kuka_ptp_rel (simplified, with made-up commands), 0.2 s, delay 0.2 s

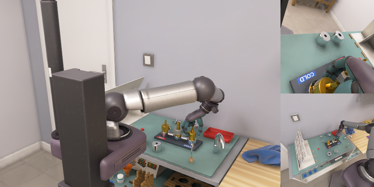R joints 44 82 60 59 -34 86 -122, 563 -105 85, 1 0 -100, -55 84 -1, 45, tips 15 17 124, 24 76 125, 6 77 125, -10 40 66, -22 39 60. Torso joints 738. Base. Camera -607 -609 724, 77 56 -32, 58 -81 -1

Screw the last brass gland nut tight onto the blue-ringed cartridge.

PTP_REL {A1 0.19, A2 -0.10, A3 0.13, A4 0.27, A5 -0.06, A6 0.00, A7 0.11}
GRIP(38.1)
SET_thumb({thumb_x 0.1, thumb_y 2.5, thumb_z 0.0})
SET_index({index_x -1.0, index_y 3.9, index_z 0.0})
